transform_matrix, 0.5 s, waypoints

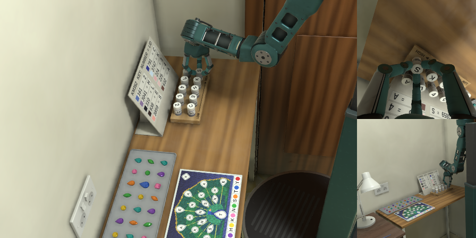R 499 -61 67, 0 0 -100, -40 91 0, 22, tips 0 -18 151, 18 10 152, -16 10 151. Base. Camera -205 1067 1258, 40 -55 -74, -86 -51 -9
matrix: -0.915 -0.404 -0.001 0.499 -0.404 0.915 0.001 -0.061 0.001 0.001 -1.000 0.067; gripper: 0.022; thumb: 0.000 -0.018 0.151; index: 0.018 0.010 0.152; middle: -0.016 0.010 0.151
base: 0.000 0.000 0.000

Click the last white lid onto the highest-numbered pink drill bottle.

matrix: -0.915 -0.404 -0.001 0.499 -0.404 0.915 0.000 -0.061 0.001 0.000 -1.000 0.067; gripper: 0.033; thumb: 0.000 -0.026 0.152; index: 0.023 0.013 0.152; middle: -0.023 0.014 0.151
